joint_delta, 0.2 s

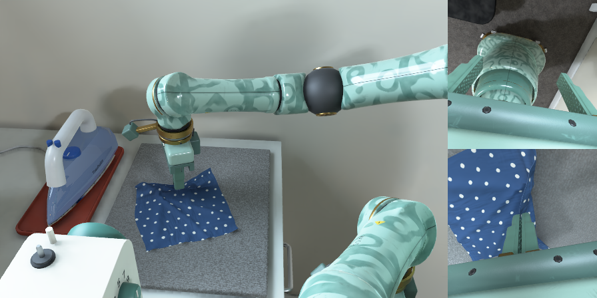R joints 70 28 -48 62 91 -120 39, 626 -302 818, 3 -6 -100, 37 -93 6, 2. L joints 95 3 -113 119 98 -86 145, 285 -21 789, -1 0 -100, 0 -100 0, 110. Torso joints 258. Camera 459 373 1384, 9 -81 -57, -99 -10 -1

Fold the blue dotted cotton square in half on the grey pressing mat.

R484496475574501473587502
